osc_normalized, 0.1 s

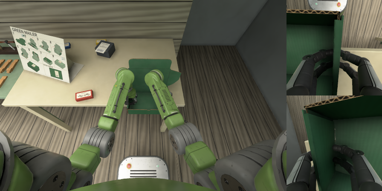R 496 -146 820, -1 -36 -93, 0 93 -36, 4, tips 19 -18 146, 18 3 140, -18 2 139, -18 -17 146. L 493 88 822, 0 0 -100, 0 100 0, 3, tips 18 12 142, 18 -6 140, -18 -7 140, -18 12 142. Base. Head 0 59. Camera 99 0 1557, 51 0 -86, 0 -100 0

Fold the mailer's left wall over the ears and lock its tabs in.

[0.000, 0.000, 0.000, 0.000, 0.000, 0.000, 1.00, 0.000, 0.000, 0.000, 0.000, 0.000, 0.000, 0.000, 0.000, 0.000, 0.000, 0.000, 0.000, -0.002, 0.006, 0.009, 0.000, 0.000, 0.000, 1.00, 0.000, 0.000, 0.000, 0.000, 0.000, 0.000, 0.000, 0.000, 0.000, 0.000, 0.000, 0.000, 0.000, 0.000, 0.000, 0.000, 0.000]
